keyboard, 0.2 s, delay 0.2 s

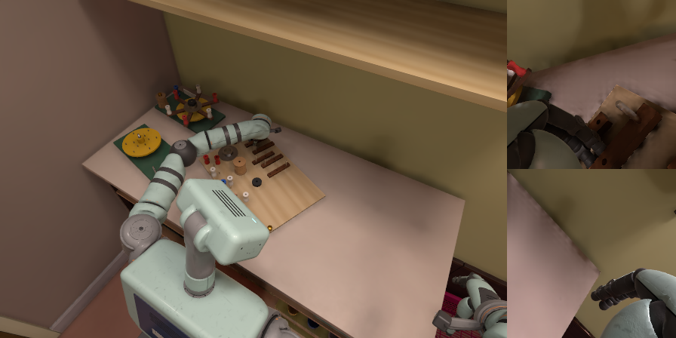R 360 587 126, -1 100 0, 53 0 84, 81, tips 13 -10 103, 18 89 104, 3 90 105. L -28 895 843, -1 100 0, 43 0 -90, 13, tips 13 -27 104, 20 -53 105, 5 -51 105. Base. Camera 919, -2 79 61, 100 3 0

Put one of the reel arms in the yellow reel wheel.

L> a25 r23 l1 x13 index 0 1 0
